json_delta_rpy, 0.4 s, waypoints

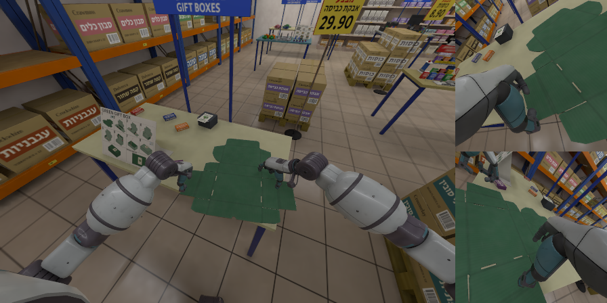R 641 -130 862, 9 7 -99, 70 71 11, 68, tips 21 -2 153, 21 118 154, 9 55 92. L 563 277 838, -15 -1 -99, -99 -2 15, 25, tips 24 -26 133, 25 -90 135, 9 -54 93. Base. Head 8 45. Camera 161 13 1498, 70 10 -71, 14 -99 0

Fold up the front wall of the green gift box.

{"right": {"position": {"x": 2.2, "y": -0.9, "z": -2.4}, "rotation": {"roll": 0.4, "pitch": 0.3, "yaw": -0.4}, "thumb": {"thumb_x": 0.6, "thumb_y": 0.0, "thumb_z": 0.1}, "index": {"index_x": 0.0, "index_y": 0.2, "index_z": 0.0}, "middle": {"middle_x": 0.0, "middle_y": 0.0, "middle_z": 0.1}}, "left": {"position": {"x": 2.5, "y": -1.2, "z": -1.8}, "rotation": {"roll": 0.1, "pitch": 0.4, "yaw": 0.8}, "grip": 0.22, "thumb": {"thumb_x": 0.0, "thumb_y": 0.1, "thumb_z": 0.0}, "index": {"index_x": -0.2, "index_y": 0.1, "index_z": -0.1}, "middle": {"middle_x": 0.0, "middle_y": 0.6, "middle_z": 0.2}}, "base": {"forward": -48.7, "left": 15.3, "turn_left": 0.1}}
